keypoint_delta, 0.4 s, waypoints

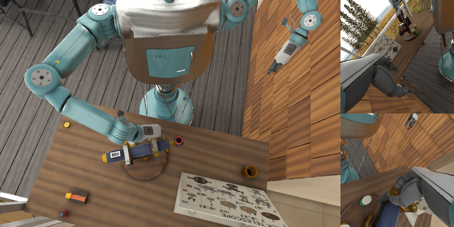R -54 890 224, -1 100 0, 98 1 19, 11, tips 14 29 124, 16 64 125, 7 44 70. L 481 817 525, 0 100 0, 56 0 83, 33, tips 15 -14 124, 15 -80 125, 6 -44 74. Base. Camera 1122, 2 94 34, 100 -2 0

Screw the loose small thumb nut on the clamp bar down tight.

R499500500511500512490500489t502514496i502485495m500500496 L500500500503500503498500496t500500500i500500500m500500500 B500500500
